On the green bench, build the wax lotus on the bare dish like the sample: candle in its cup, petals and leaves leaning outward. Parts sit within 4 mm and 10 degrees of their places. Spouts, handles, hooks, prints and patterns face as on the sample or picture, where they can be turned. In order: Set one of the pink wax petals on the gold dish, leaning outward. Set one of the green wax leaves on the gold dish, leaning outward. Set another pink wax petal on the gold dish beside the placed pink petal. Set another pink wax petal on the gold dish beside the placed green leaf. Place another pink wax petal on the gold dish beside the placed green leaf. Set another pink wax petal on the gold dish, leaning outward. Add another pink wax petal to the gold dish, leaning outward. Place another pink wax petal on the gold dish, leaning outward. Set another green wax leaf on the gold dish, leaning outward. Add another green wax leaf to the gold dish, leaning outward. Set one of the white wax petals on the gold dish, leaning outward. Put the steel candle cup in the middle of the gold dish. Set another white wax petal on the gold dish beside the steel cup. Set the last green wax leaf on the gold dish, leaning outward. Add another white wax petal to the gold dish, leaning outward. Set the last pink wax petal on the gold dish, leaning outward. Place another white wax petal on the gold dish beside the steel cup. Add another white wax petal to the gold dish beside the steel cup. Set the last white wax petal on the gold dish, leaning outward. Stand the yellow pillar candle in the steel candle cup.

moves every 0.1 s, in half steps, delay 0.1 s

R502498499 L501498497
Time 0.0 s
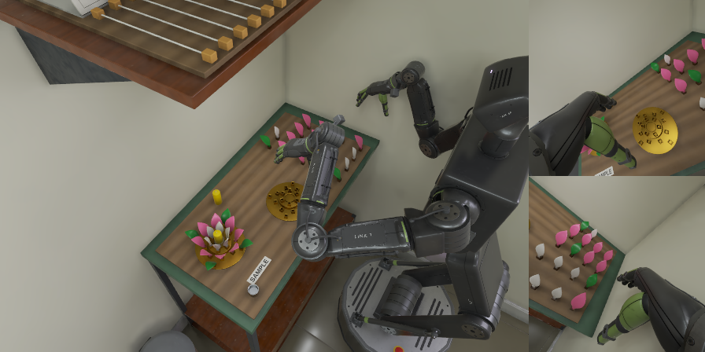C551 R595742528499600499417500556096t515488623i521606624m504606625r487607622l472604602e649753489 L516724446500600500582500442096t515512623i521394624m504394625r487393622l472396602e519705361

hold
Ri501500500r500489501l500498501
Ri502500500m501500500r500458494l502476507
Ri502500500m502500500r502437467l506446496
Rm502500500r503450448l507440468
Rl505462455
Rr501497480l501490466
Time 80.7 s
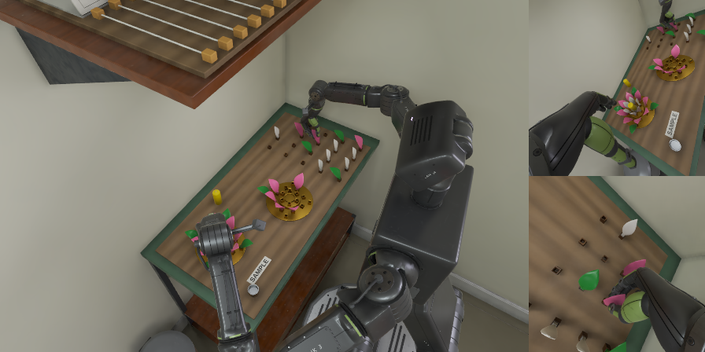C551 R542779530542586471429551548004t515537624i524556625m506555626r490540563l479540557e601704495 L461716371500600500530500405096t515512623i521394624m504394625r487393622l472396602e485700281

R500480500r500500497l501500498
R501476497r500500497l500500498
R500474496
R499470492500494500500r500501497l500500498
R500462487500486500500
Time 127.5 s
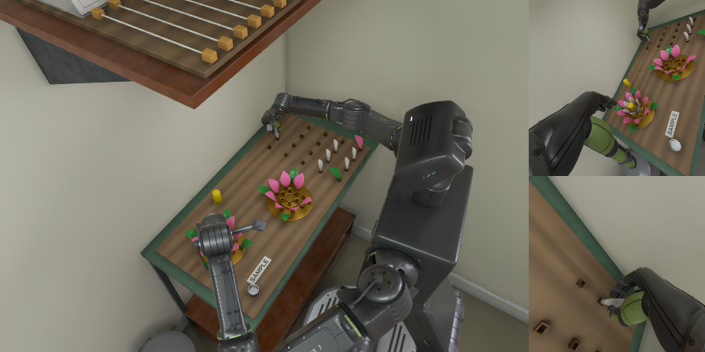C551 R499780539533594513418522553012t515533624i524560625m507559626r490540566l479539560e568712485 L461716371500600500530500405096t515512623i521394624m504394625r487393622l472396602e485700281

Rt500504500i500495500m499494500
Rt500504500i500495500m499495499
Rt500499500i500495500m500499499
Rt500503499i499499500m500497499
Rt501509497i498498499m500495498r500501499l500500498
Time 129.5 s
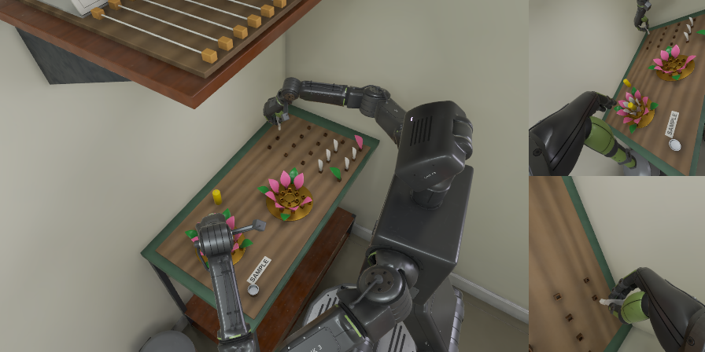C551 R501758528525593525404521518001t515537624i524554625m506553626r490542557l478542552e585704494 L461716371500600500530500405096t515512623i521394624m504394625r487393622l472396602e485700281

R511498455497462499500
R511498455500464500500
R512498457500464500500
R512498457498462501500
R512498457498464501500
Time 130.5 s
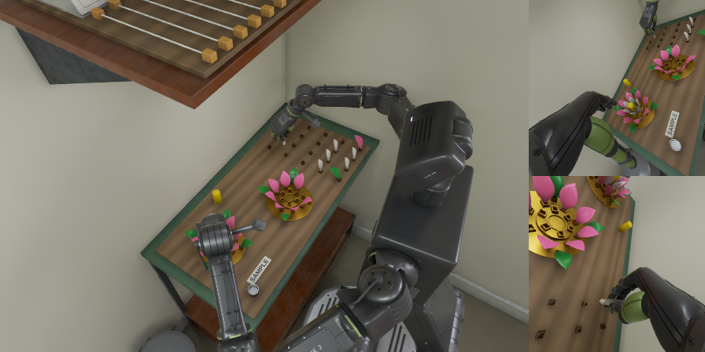C551 R506757505502594534416520450001t515537624i524554625m506553626r490542556l478541551e598703496 L461716371500600500530500405096t515512623i521394624m504394625r487393622l472396602e485700281

R514498457500464500500
R513498459500464500500
R511498460500464500500
R511498460497464499500
R512498457497462499500
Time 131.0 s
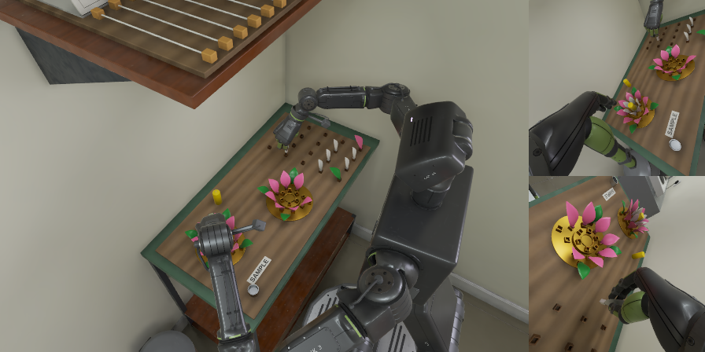C551 R509757493489594533438520424001t515537624i524554625m506553626r490542556l478541551e601703496 L461716371500600500530500405096t515512623i521394624m504394625r487393622l472396602e485700282

R512498457500462500500
R512498457500464500500
R511498460500464500500
R511498460500462500500
R511498460500462500500
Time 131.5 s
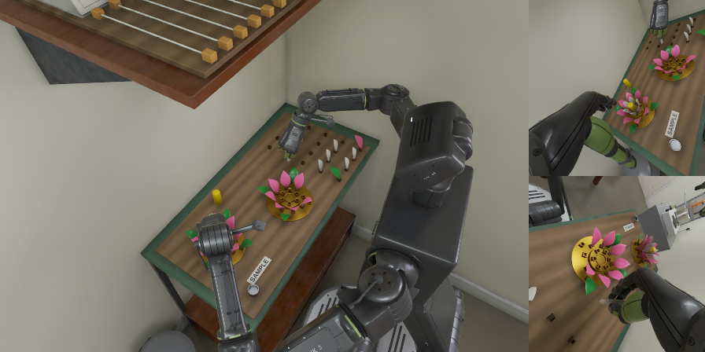C551 R511757483479594527465519408001t515537624i524554625m506553626r490542556l478541551e600704495 L461716371500600500530500405096t515512623i521394624m504394625r487393622l472396602e485700282

R510498458500464500500
R510498458499464498500
R513498459499462498500
R511498462498464501500e482502498
R511498460498464501500e482500498
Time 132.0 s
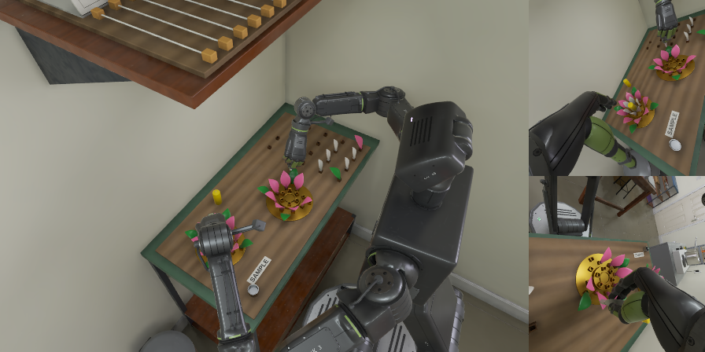C551 R514757470470594517504519402001t515537624i524554625m506553626r490542556l478541551e597705495 L461716371500600500530500405096t515512623i521394624m504394625r487393622l472396602e485700282

R511498460500464500500
R511498460500464500500
R511498460499462498500
R511498460499462498500
R509500460500462500500t499514495i499495498r500501500
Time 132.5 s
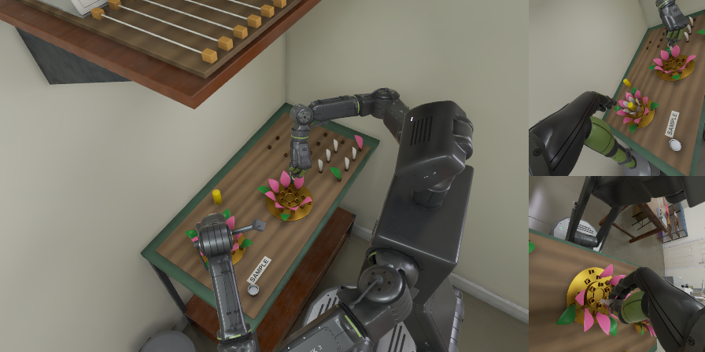C551 R516757459466594504538518409001t515537624i524554625m506553626r490542556l478541551e592706494 L461716371500600500530500405096t515512623i521394624m504394625r487393622l472396602e485700281

R509502460500464500500
R508514463500464500500
R508528469500464500500
R507542478500464500500
R504548488500464500500
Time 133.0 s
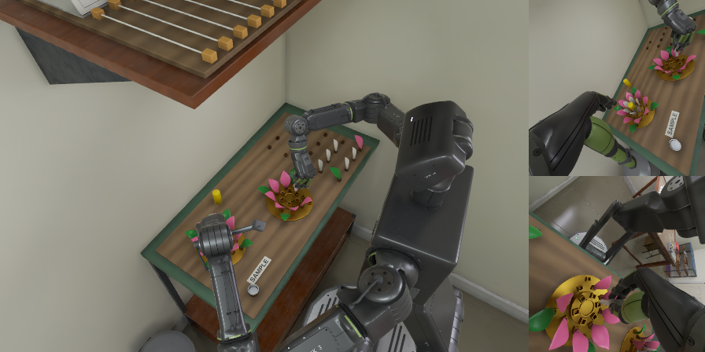C551 R518760449466594491567518428001t514537624i524554625m506553626r490543556l478541551e585710492 L461716371500600500530500405096t515512623i521394624m504394625r487393622l472396602e485700281

R504538494500472500500
R502524499500482500500
R502510499
hold
hold
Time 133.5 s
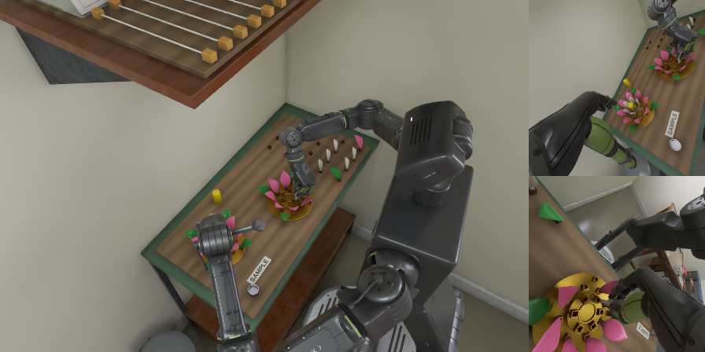C551 R519769447468593483581518444001t514537624i524554625m506553626r490543556l478541551e581714489 L461716371500600500530500405096t515512623i521394624m504394625r487393622l472396602e485700281

hold
hold
R501498502
hold
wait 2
R504500500503494501500
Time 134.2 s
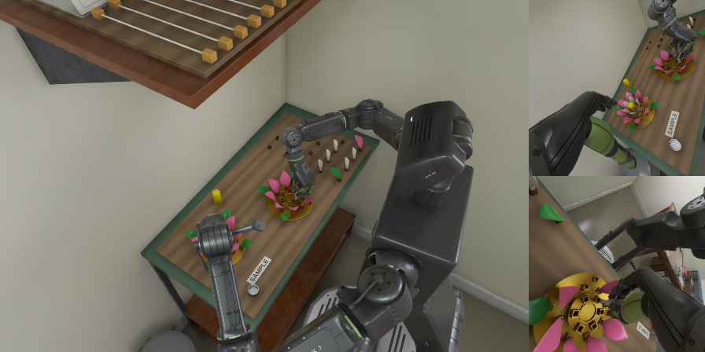C551 R519769447468593484581518444001t514537624i524554625m506553626r490543556l478541551e581714489 L461716371501600500530500405096t515512623i521394624m504394625r487393622l472396602e485700281

R505502502503486501500
R505504502501486502500
R504504500501494502500
R504506499
R502508499
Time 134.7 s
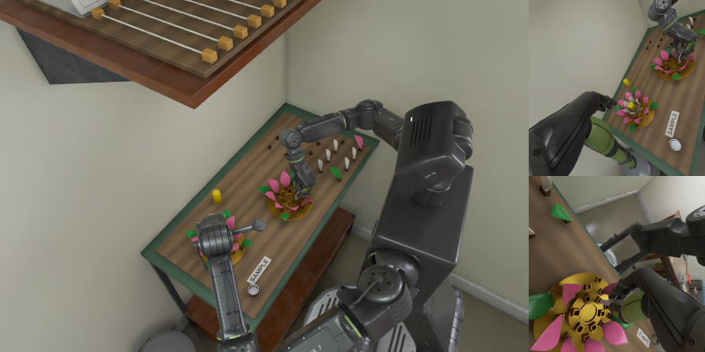C551 R519770447468593482585520451001t514537624i524554625m506553626r490543556l478541551e581714489 L461716371501600500530500405096t515512623i521394624m504394625r487393622l472396602e485700281

R502510499e496500500
R502510499e496500500
R502510499e497502499
R502510499
R502508499
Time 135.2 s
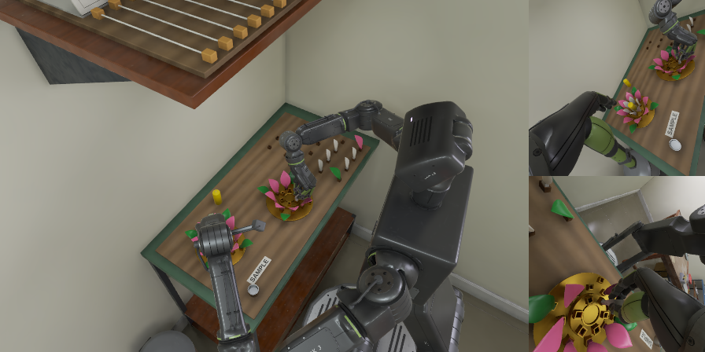C551 R520774447468593483585520451001t514537624i524554625m506553626r490543556l478541551e581714489 L461716371500600500530500405096t515512623i521394624m504394625r487393622l472396602e485700281

hold
hold
R502498499t501512496i499496499
R502496499t500505499i500498500m500497499
Rt500499500i500501500m500501500
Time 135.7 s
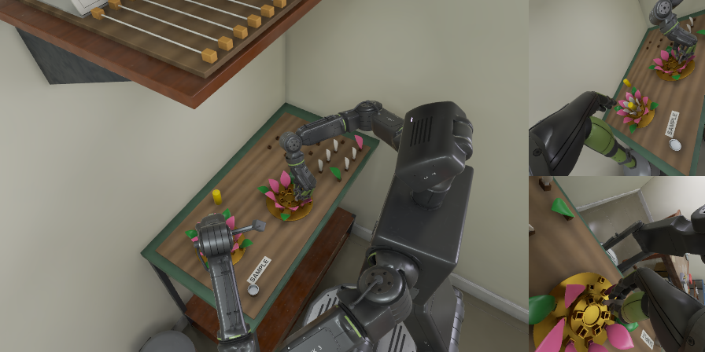C551 R520774447468593483585520451001t514537624i524554625m506553626r490543556l478541551e581715489 L461716371500600500530500405096t515512623i521394624m504394625r487393622l472396602e485700281

R504494499t500497500i500503500m500503500
R504490499t500496500i500505500m500505500
R506486498t500493500i500507500m500510499r500498503l500499503
R509480497t500497500m500507499r500497504
R511472496i500504500r500498506l501498506
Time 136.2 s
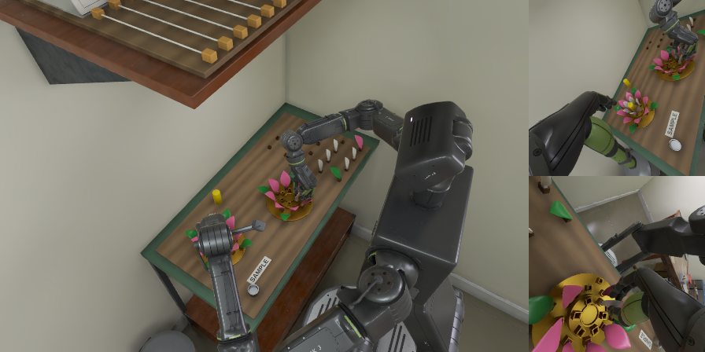C551 R520772447468593483585520451015t514531624i524560625m506561625r490542558l478541552e581714489 L461716371501600500530500405096t515512623i521394624m504394625r487393622l472396602e485700281

R513466495
R512466493t501500500l500500503
R509474495r500500502l500500502
R504480499r500500502
R502474499r500500502l501500502
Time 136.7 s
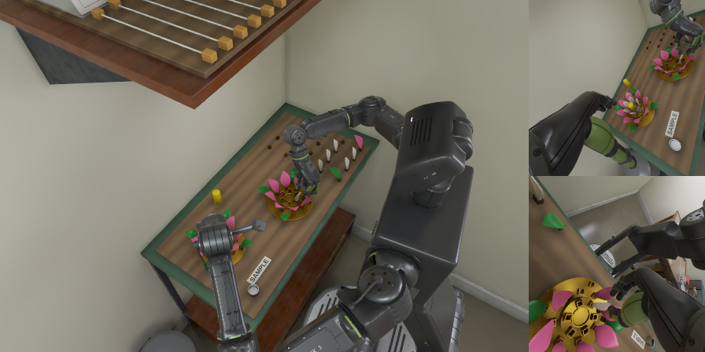C551 R523764446468593483585520451017t515531624i524563625m506563625r490540563l478539558e583711491 L461716371500600500530500405096t515512623i521394624m504394625r487393622l472396602e485700281

R502466499r500500502
R502470499
R502480499
hold
hold
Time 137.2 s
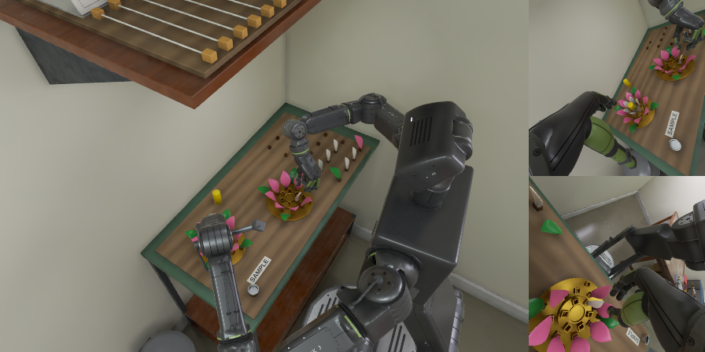C551 R523758446468593482585520451017t515531624i524563625m506563625r490540566l479539559e582709492 L461716371500600500530500405096t515512623i521394624m504394625r487393622l472396602e485700281

hold
R502498499 B498503496
B494511483
B489522465
B484531450
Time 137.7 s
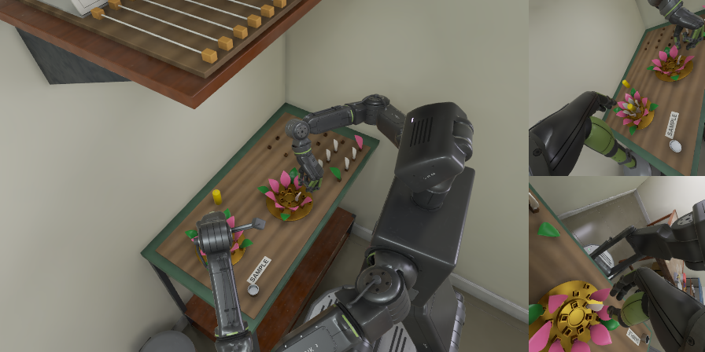C551 R526758446468593483583519448017t515531624i524563625m506563625r490540566l479540559e585709489 L461716373500600500527500404096t515512623i521394624m504394625r487393622l472396602e483700281

B480537441
B480539438
B482537442
B485530453
B489520468
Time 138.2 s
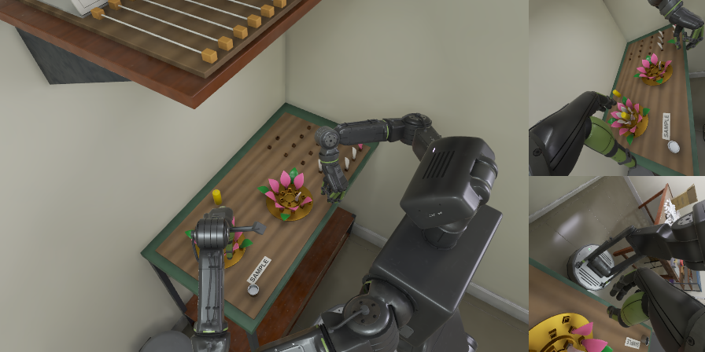C551 R544758432465593491570520431017t515531624i524563625m506563625r490540566l479540559e611709465 L465716375500600501505500400096t515512623i521394624m504394625r487393622l472396602e467700284

B496508486
hold
hold
hold
hold
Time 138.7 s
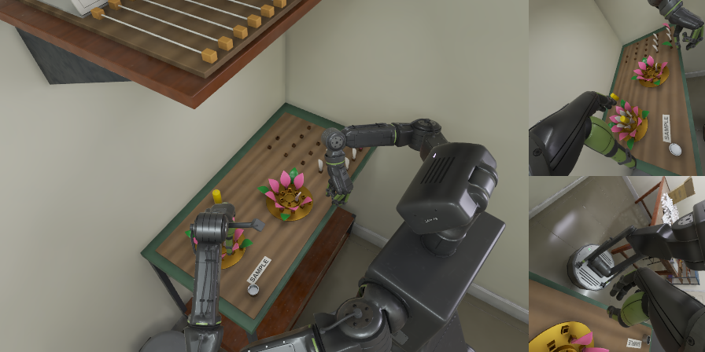C551 R547758432465593492567519428017t515531624i524563625m506563625r490540566l479540559e617709458 L466716379501600500501500400096t515512623i521394624m504394625r487393622l472396602e462700286

hold
hold
hold
hold
hold
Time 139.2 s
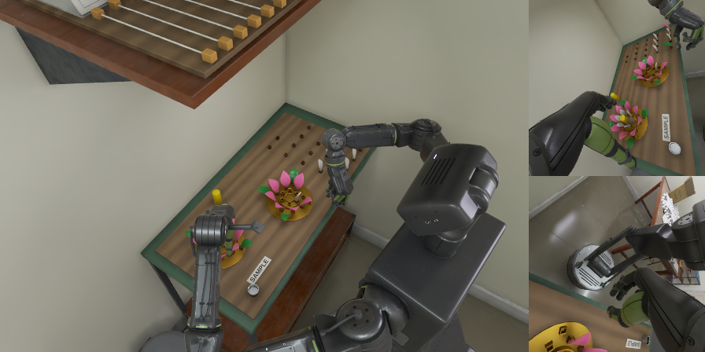C551 R546758431465593492567520428017t515531624i524563625m506563625r490540566l479540559e617709458 L465716377501600500501500400096t515512623i521394624m504394625r487393622l472396602e462700285

R498494494500506500500t500495500i500505500m500505500
R492490486500514497500t500483500i500517500m500517500
R479490476501524494500
R469494466501532494500i500511500
R461496459499536496500
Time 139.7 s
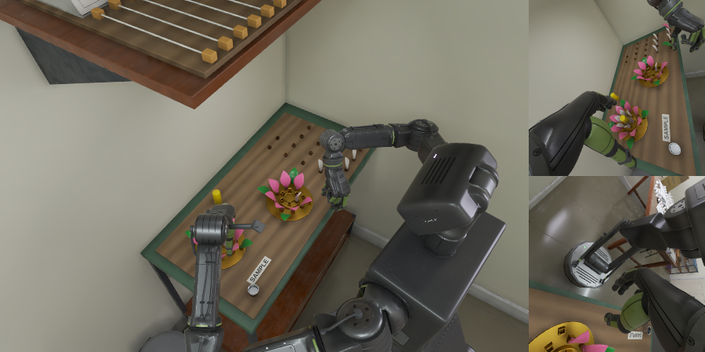C551 R543757428467594497557518420047t515516624i524578625m506578625r490540566l479540559e615709458 L466716377501600500501500400096t515512623i521394624m504394625r487393622l472396602e462700285

R455498454499538496500t500498500
R451498449498536494500
R452498446498536494500
R451496449498538494500
R453496451496538495500e456504491
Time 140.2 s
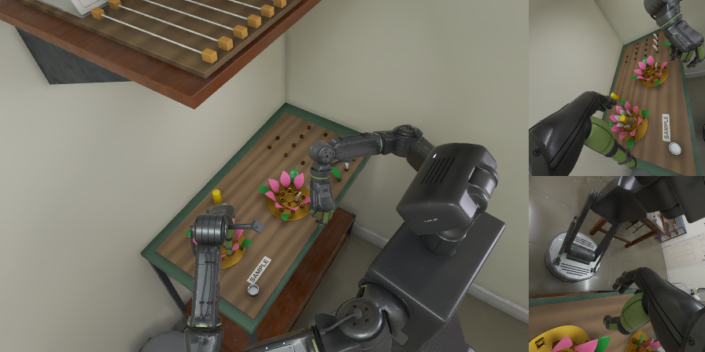C551 R530757415475596507527514405052t515513624i524580625m506580625r490540566l479540559e603713456 L465716377501600500501500400096t515512623i521394624m504394625r487393622l472396602e462700285

R453498451496536495500
R453498451498536497500
R453498451498536497500
R453498451496538495500
R453498451495538496500
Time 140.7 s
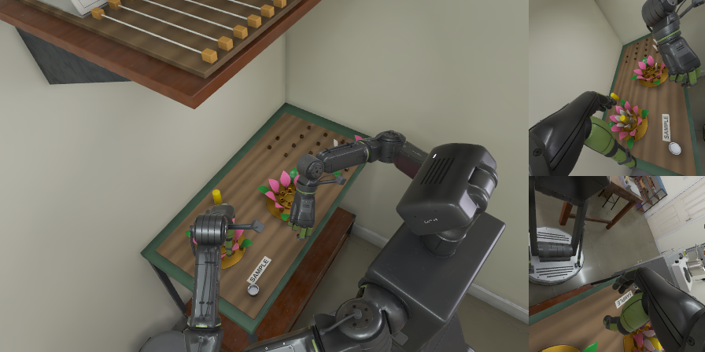C551 R518757403483598511497511401052t515513624i524580625m506580625r490540566l479540559e590715452 L465716377501600500501500400096t515512623i521394624m504394625r487393622l472396602e462700285

R453498451495536496500
R454498452495536496500
R454496452493538498500
R453498451494538499500
R454498452494536499500
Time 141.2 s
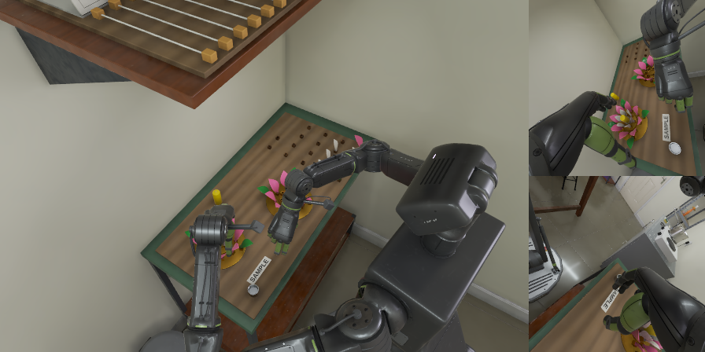C551 R503756387493599511459507409052t515513624i524580625m506580625r490540566l479540559e577718445 L465716377501600500501500400096t515512623i521394624m504394625r487393622l472396602e462700285

R454496452494536499500
R454498452494536499500
R454500452493536500500e458502464
R455504454493536500500
R455516454493538500500
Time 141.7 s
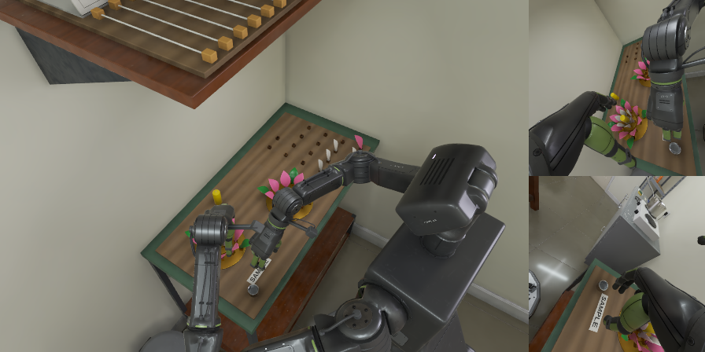C551 R489757374499600506431504428052t515513624i524580625m506580625r490540566l479540559e565719435 L465716377501600500501500400096t515512623i521394624m504394625r487393622l472396602e462700285

R456532455493538500500
R464550462494536502500
R471562469494536502500e490528460
R483564480494536502500e493512478
R491556492495534504500e496504491
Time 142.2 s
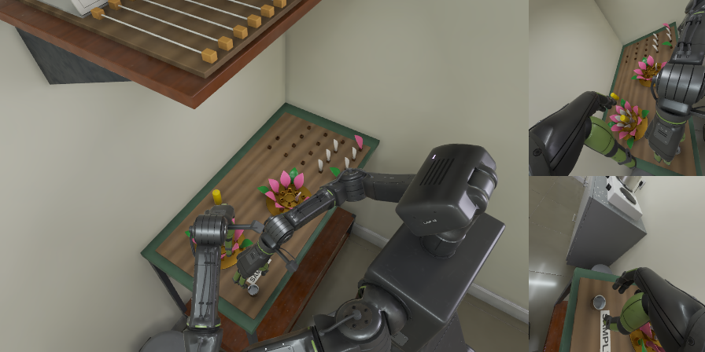C551 R479770363502600500410502457052t515513624i524580625m506580625r490540566l479540559e558725423 L465716377501600500501500400096t515512623i521394624m504394625r487393622l472396602e462700285

R499540498495524504500e501508494
R502524499497516502500
R503510500
hold
hold
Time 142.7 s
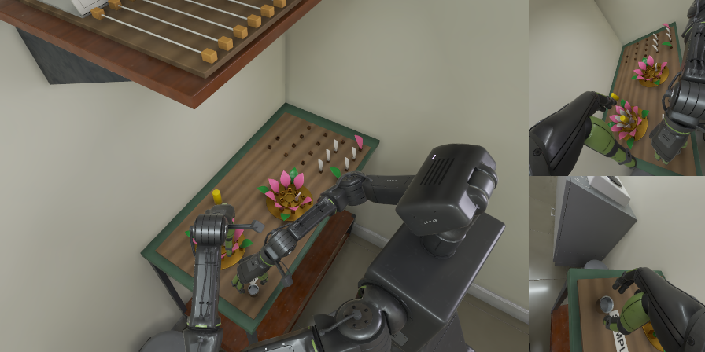C551 R478778362500600497404500472052t515513624i524580625m506580625r490540566l479540559e559728421 L465716377501600500501500400096t515512623i521394624m504394625r487393622l472396602e462700285

R504510499
R506522498
R506524498
R504518499500500500500t500506500i500495500m500495500
R503516500
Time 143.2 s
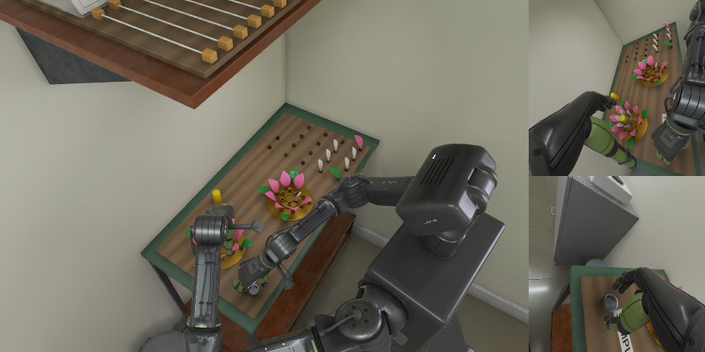C551 R478783361501600497404500472052t515513624i524580625m506580625r490540566l479540559e559730420 L465716377501600500501500400096t515512623i521394624m504394625r487393622l472396602e462700285

R503514500i500495500m500495500
Rt500504500i500495500m500495500
Rt500504500i500495500m500495500
Rt500504500i500495500m500495500
Rt500504500i500495500m500495500
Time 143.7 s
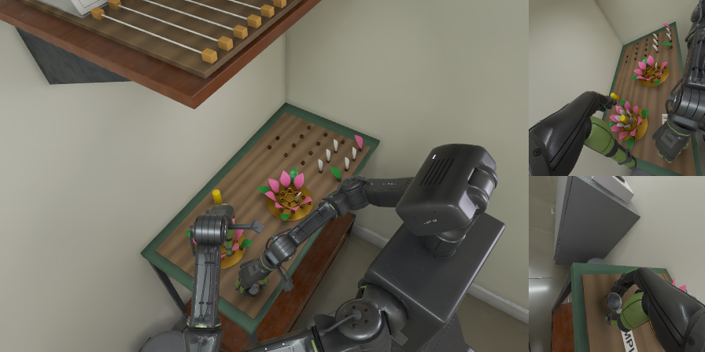C551 R478785361501600497404500472035t515521624i524571625m506571625r490540566l479540559e560731419 L465716377501600500501500400096t515512623i521394624m504394625r487393622l472396602e462700285

Rt500504500i500495500m500495500
Rt500501500i500499500m501500500
Rt500506499i499498499m500499499
R503496500t501512497i499495498m500496498r500500497l500500497
R503492500t501515496i499493498m500493497
